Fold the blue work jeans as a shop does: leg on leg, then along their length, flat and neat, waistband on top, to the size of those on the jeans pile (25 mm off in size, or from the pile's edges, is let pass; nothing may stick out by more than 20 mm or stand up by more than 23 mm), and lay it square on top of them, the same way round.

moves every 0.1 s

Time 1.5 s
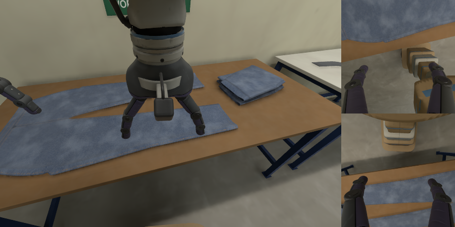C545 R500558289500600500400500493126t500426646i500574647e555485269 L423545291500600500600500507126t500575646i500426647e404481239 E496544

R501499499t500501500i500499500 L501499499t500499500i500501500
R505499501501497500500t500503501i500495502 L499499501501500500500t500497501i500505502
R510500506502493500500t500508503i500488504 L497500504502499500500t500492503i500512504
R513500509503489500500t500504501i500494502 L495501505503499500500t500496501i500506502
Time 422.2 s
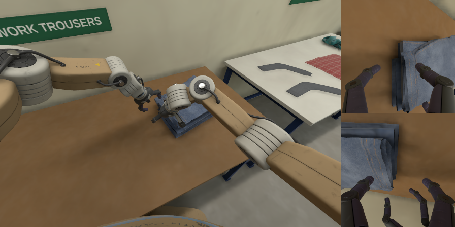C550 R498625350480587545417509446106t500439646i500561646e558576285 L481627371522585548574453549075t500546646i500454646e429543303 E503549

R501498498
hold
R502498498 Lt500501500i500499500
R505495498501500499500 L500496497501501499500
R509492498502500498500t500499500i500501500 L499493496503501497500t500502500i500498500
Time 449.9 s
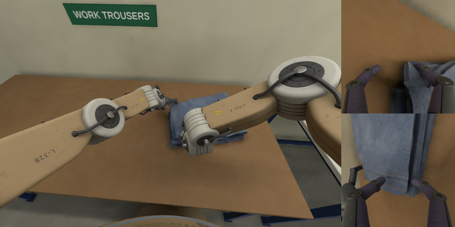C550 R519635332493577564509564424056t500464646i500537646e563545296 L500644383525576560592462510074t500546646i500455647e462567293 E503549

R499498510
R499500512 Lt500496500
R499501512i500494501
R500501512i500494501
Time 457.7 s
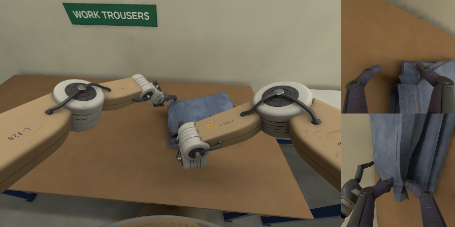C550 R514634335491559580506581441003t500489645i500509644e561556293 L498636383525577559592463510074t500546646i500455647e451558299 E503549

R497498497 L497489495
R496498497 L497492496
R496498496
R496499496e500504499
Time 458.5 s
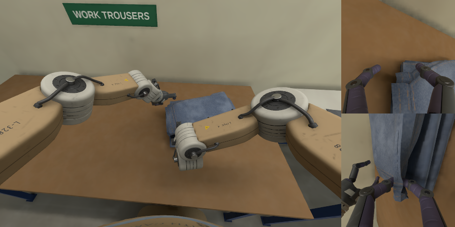C550 R512634334491559580506581441003t500489645i500509644e561560293 L498634382525577559592462510075t500546646i500455647e448556300 E503549

hold
hold
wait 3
L499498497
hold
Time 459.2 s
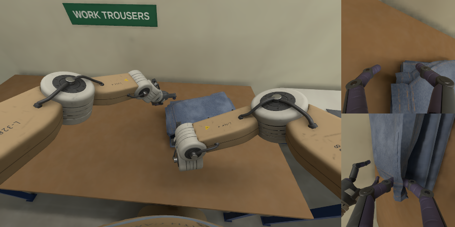C550 R512634334491559580506581441003t500489645i500509644e561560293 L497634382525577559592462510075t500546646i500455647e448556301 E503549

hold
hold
R500497498t500512495i500483492
R499496498t500505498i500493497
R499496498t500497500i500503501
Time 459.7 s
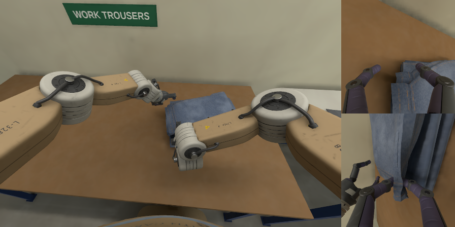C550 R512634334491559580506581441004t500489645i500509645e561560293 L497634382525577559592462510075t500546646i500455647e448555301 E503549

R500496498t500492501i500510502
Rt500491501i500511502
R501496498499501499500t500492501i500511502
R501496497498501499500t500496500i500509501
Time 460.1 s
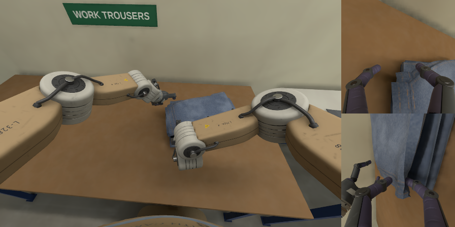C550 R512633334492560580507580440026t500479646i500521647e561560293 L497634382525577559592462510075t500546646i500455647e448555301 E503549

R501496496498500500500t500496500i500506500
R501496496498500500500i500502500
R502496496498500500500t500495500i500502499
R502496495497500500500
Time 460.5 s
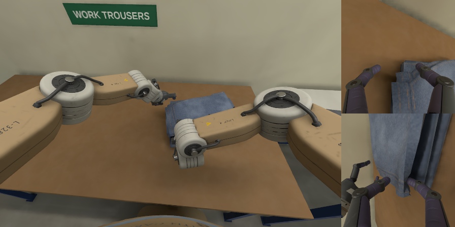C550 R512632333492563578506578438035t500474646i500526647e562559293 L497634382525577559592462510075t500546646i500455647e448556301 E503549

R502495494496500499500t500495500i500504500
R502495492495500499500
R503495491495500500500t500496500i500504500
R504495491496500500500i500503500e502493501
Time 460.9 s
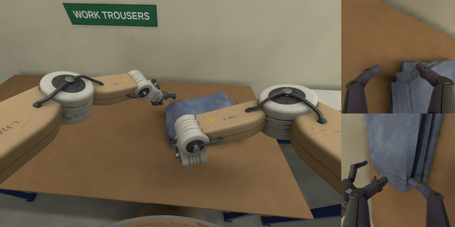C550 R513631330492567573507574433043t500470646i500529647e563558294 L497634382525577559592462510075t500546646i500455647e448555301 E503549

R504495492496500499500t500497500i500504500e500490502
R505494492496500499500e502490502
R507494490496500499500t500497500i500503500e503489502
R509494491496500499500e504487502
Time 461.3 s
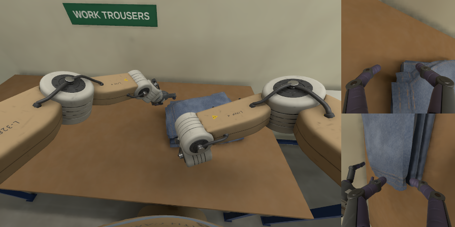C550 R515629327492572569508570429049t500467646i500533647e563553294 L497634382525577559592462510075t500546646i500455647e448555301 E503549

R509495491496501500500t500498500i500502500e505488502
R508495491497501500500i500502500e504490502
R508494492497500500500t500498500i500502500e506488502
R508495492497500499500e505489502
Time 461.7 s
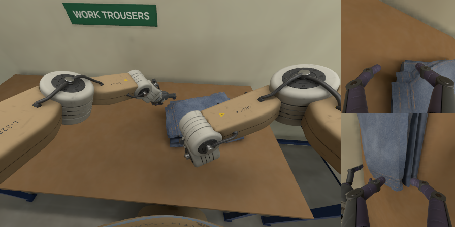C550 R520627323493575565508566425054t500464646i500535647e565548295 L497633382525577559592462510075t500546646i500455647e448555301 E503549

R507495493498500499500t500499500e504492501
R504497495e503494502
hold
hold
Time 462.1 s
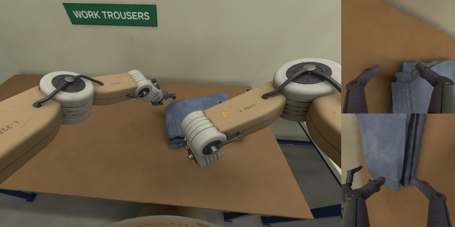C550 R521627322493576564508565424055t500464646i500535647e565545296 L497633382525577559592462510075t500546646i500455647e448555301 E503549

hold
R502496500499502501500t500498500i500502500
R504494501499503503500e508492501
R506493501499503503500i500502500e508488501
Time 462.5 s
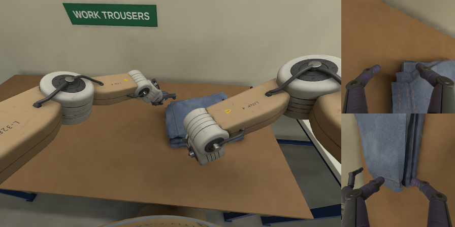C550 R522626323493577564504564423058t500463646i500537647e566544296 L497634382525577559592462510075t500546646i500455647e448556301 E503549

R507493502499504503500e508489500
R507493503499505504500e509489501
R508492504499505505500e513488500
R508492504498506505500e514490500
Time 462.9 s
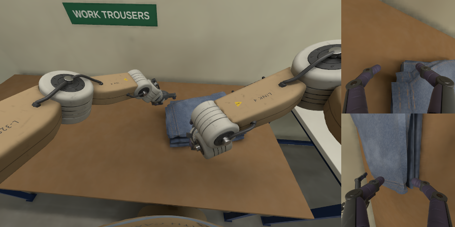C550 R525622325493578563495562422058t500462646i500537647e570538296 L497633382525577559592462510075t500546646i500455647e447555301 E503549

R509492504498506505500e515491500
R511492505498507506500e518492500
R511493505497507506500e520495500
R512492507497508506500e523499499
